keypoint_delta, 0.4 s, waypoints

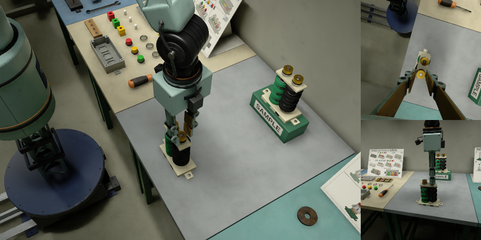R 6 788 535, 0 100 1, 79 0 61, 37. Camera 970, 0 81 59, 100 0 0

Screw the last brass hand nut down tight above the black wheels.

R500499500532500497467500504
